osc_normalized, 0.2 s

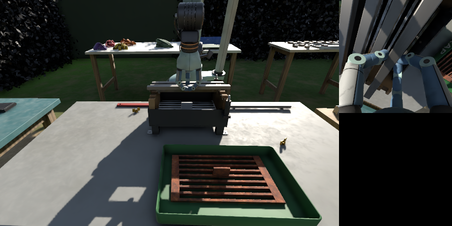R 360 -96 192, -17 3 -99, 98 -14 -17, 12, tips 0 -21 145, 6 9 141, -6 9 141. Base. Camera 996 -228 451, -86 8 -50, 10 99 -2

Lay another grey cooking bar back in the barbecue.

[0.007, 0.010, -0.029, 0.000, 0.000, 0.000, 1.00, 0.000, 0.000, 0.000, 0.000, 0.000, 0.000, 0.000, 0.000, 0.000, 0.000, 0.000, 0.000]
